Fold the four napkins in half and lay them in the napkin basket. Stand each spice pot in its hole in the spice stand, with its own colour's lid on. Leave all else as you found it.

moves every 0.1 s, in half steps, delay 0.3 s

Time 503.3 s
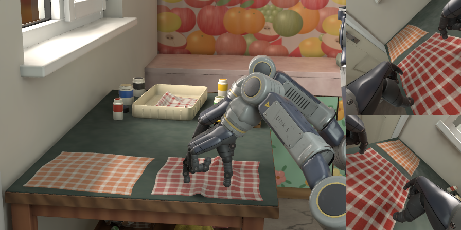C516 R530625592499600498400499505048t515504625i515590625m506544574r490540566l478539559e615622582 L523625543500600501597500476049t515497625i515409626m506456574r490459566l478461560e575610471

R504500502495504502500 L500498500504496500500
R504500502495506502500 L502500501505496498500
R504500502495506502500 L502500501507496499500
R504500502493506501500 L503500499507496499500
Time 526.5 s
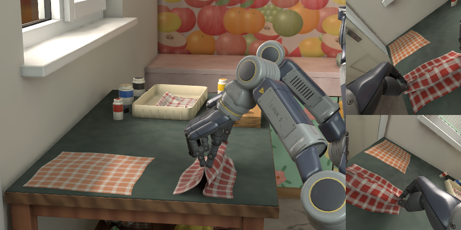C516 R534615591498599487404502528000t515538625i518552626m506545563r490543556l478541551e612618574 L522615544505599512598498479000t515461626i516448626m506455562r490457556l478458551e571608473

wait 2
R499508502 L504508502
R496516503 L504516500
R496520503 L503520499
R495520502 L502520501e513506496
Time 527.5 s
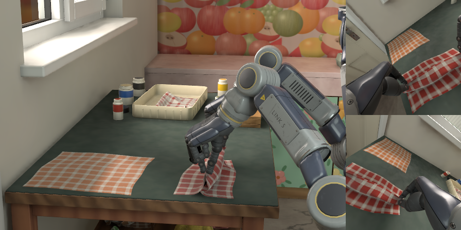C516 R533619591498599487404502528000t515538625i518552626m506545563r490543556l478541551e614620577 L522619544505599512598497479000t515461626i516448626m506455562r490457556l478458551e574610473

R497510501 L504510500
hold
hold
hold
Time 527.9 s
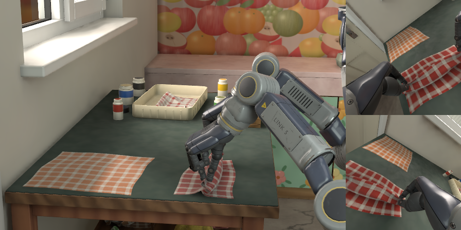C516 R531624592498599487404502528000t515538625i518552626m506545563r490543556l478541551e616622580 L522623544505599512598498479000t515461626i516448626m506455562r490457556l478458551e578612473

Rt501513496i501488496r500500501 Lt501486495i502511496m500500501r500500501l500500501
Rt500505497i499497498m500499505r500499504l500500502 Lt501495497i501503498m500501505r500502503l501502502
Rt500495499i498507500m500498508r500498508l500499503 Lt500505499i499493500m500502510r500501505l501502505
Rt500492499i498511499m500499507r500499506l501498507 Lt500508499i499489499m500501508r500502505l501502507
Rt501491500i499512500m500500506r500499503 Lt500510500i499488500m500500504r500501504l500501506
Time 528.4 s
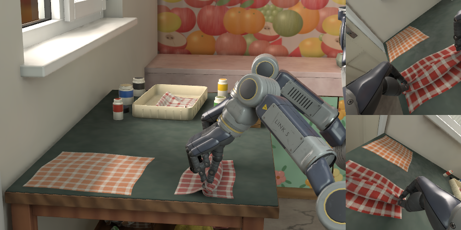C516 R531624592498599487404502528000t515538625i518552626m506545563r490543556l478541551e616622580 L522624544505599512598498479000t515461625i516448626m506455563r490457556l478458551e578612473

Rt500495500i499508500m500500504r500500502 Lt500506500i499493500m500500502r500500502
Ri499503500m500500502r500500502l500500502 Lt500502500m500500502r500500502l500500502
Rm500500502r500500502 Lr500500502
Rr500500502 Li500501500m500500502
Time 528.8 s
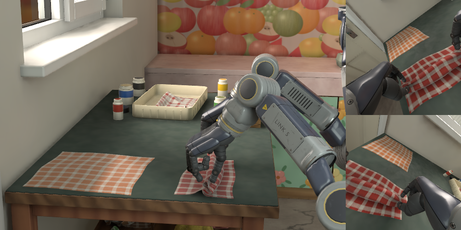C516 R531624592498599487404502528007t515530624i516562625m507544572r490541563l479539558e616622580 L522624544505599512598498479007t515469624i516437625m506456572r490459562l479461558e578612473

Lr500500502
Rr500499501
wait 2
R502492501 L502492501
R502484501 L502484501
R502480501 L502480501
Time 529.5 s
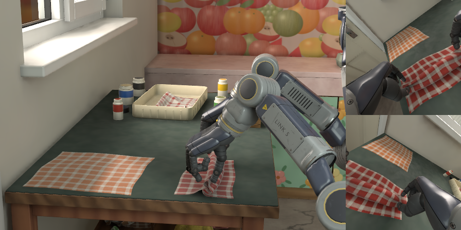C516 R531624592498599487404502528008t515530624i515564625m507543575r490540566l479539559e616622580 L522624544505599512598498479008t515470624i515437625m506456574r490459565l479461559e578612473

R502480501 L502480501
R502482501 L502480501
R502482501 L502482501
hold
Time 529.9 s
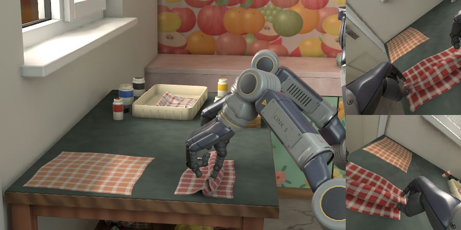C516 R531621592498599487404502528008t515530624i515564625m507543575r490540566l479539559e614621578 L522621544505599512598498479008t515470624i515437625m506456574r490459565l479461559e576611473

L502496501
hold
hold
R495500504t500504500i500497500 L492500503t500496500i500504500
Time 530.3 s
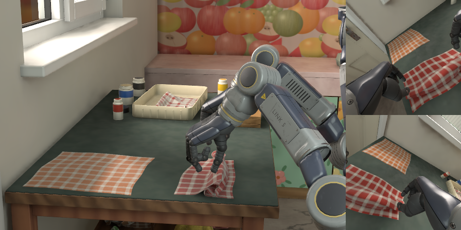C516 R531618592498599487404502528008t515530624i515564625m507543575r490540566l479539559e612619576 L522618544505599512598498479008t515470624i515437625m506456574r490459565l479461559e574610473

R487500504500498500500i500496500 L479500505t500495500
R479500505500496500500t500504500 L472502506499500502500i500505500
R476504508499494502500t500504500i500496500 L469504508t500495500i501505500
R477506509499494502500t500504500i500496500 L469504507t500496500i501505500e484490501
R481508506499496502500t500504500i500496500 L474506507501498503500t500496500i501505500e488492501
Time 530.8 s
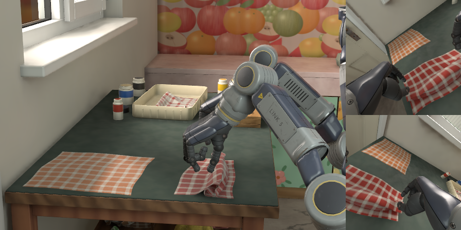C516 R530618592498599487404502527005t515533624i515562625m507543575r490540566l479539559e610618575 L520618544505599512598498479004t515467624i515439625m506456574r490459565l479461559e572609473

R485508503501496503500t500504500i501495500 L479510505t500496500i501505500
R488510505501496503500t500504500i501496500 L485510503t499495500i500504500
R494512503500496500500t500504500i501495500 L492510503t500497500
R498512504500496500500t500504500i500496500 L496514503t500495498i500506498m500500499
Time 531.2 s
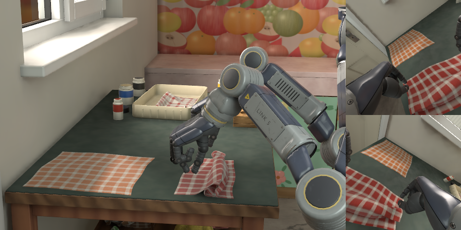C516 R524620593498599487403502523000t515537624i516557625m507543575r490540566l479539559e606617575 L513619546504599512598499480000t515462624i516445626m506456574r490459565l479461559e569607474

R499516502t500504499i500495499m500500499 L499518502t501490496i502512496m500500497r500500497l500500498
R502522501t501509497i502490497m500500497r500500497l500500498 L502522501t501491497i502510497l501500497
R503524499i502491497l501500497e517506507 L502522501t501495498i501506498m500500497
R503520499t501505498i501495498m500500497r500500497 L502520501t501495499m500500497r500500497l501499497
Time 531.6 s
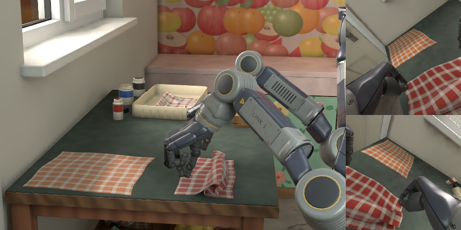C516 R522622594498599487402501520000t515540625i517553626m507543575r490540566l479539559e606618576 L510622546504599512598499480000t515460625i516448626m506456574r490459565l479461559e569608474

R502516501i500495498m500500497r500500497l500500498 L502516501t500496499i500502499m500500497l500499498
R502512501t500503499i499500500r500501498 L502512501t500496499i500501500m500500499r499500500l500499500
R502506501m500500501r500501501l500500501 Lt500496499i500498500m500500502r500500502l500500502
Ri500501500l500500502 Lm500500503r500500504l500501503
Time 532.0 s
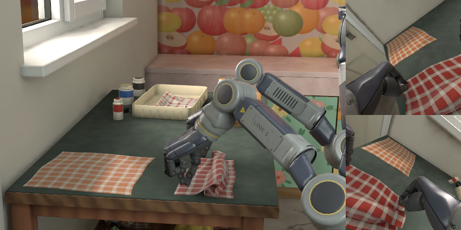C516 R522627594498599487402501520000t515540625i518550625m507544572r490540563l479540557e610620578 L510627546503599512598499480000t515461625i517450625m506456571r490459562l479461556e573610475

Rt500508498i501496498 Lt501494498i501502499
Rm500500499r500500499l500500499 Lt500496499i501500500m500500502
Rt500504499i501500500r500500499 Lt500497499i500499500
Rt501502499i500502500m500500501r500500501l501500500 Ll500500501
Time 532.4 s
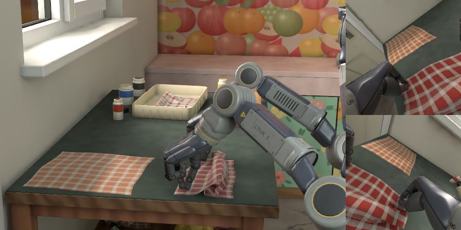C516 R522629594498599487402501520000t515540625i517551626m507544571r490541563l479540557e611620579 L510629547504599512598499480000t515461625i517449625m506456571r490459563l479460557e574611475

Rl501500502 Lm500500501r500500501
R502500501t500503499m500500503r500500503 L502500501
R502502501t500504499i500501500 L504502502
R503504499
R503506499 L502500501t501492498i501504499
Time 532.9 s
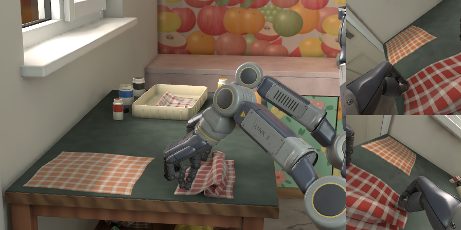C516 R522629594498599487402501520000t515539625i517550625m507544572r490541564l479539558e611620579 L510629547503599512598499480000t515461625i517450625m506456573r490459565l478461559e574611475

R502506501t501512497i501493497m500500498r500500498l500500499 Lt501489497i501508497m500500498r500500498l501500498
Rt502516495i502488495m500500497r500500497l500500497 L502502501t502485495i502512495m500500497r500500497
Rm500500497 L502504501m500500497l501499497
R502504501t502516495m500500497r500500497 L500504500m500500497r500500497l501500497
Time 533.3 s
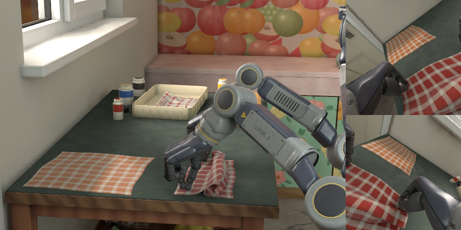C516 R522629594498599487402500520000t514539625i517550625m507543573r490541565l479540559e611621580 L510629547503599512598499480000t515461625i518450625m506456573r490459565l478461559e574611475

Rm500500497r500500497l501501498 L499504502t502486496i501513495m500500497r500500497l501500498
Ri500488495m500500497l501501498 Li500513495m500500497l500500498
Rm500500497r500500497l500501498 Lm500500497r500500497l500500498
Rm500500497l500500498 Lm500500497l500500498
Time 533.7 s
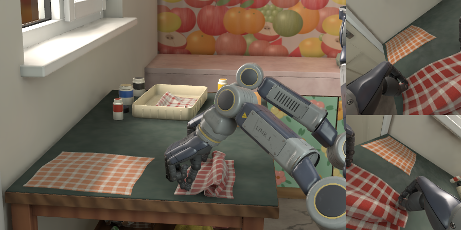C516 R522629594498599487402501520000t514541625i519550625m507544570r490541562l479540556e611621579 L511629547503599513598499480000t515459624i519450625m506456570r490459562l479461556e574611475

Rm500500497r500501497l500500498 Lt502485495m500500497r500499497l500499498
R499504502m500500497l500501498 Lm500500497l500499498
Rm500501498 Lm500499498
Rr499501499 Lm500499498r499499499l500499499
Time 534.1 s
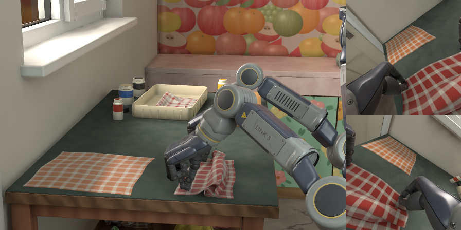C516 R522629594498599487402501520000t514541625i519550625m507544566r490541559l479541553e611621579 L510629547503599513598499480000t514459625i517450625m506456566r491460559l479461553e574611475

Rm500501499r499501499 Lm500499499r499499499
R496504503l500500499 L498504499l500499499
R492504503t502515495r500501499 L494504499r500499499
R487504504 L488504501r500499499
R484504505 L486504502
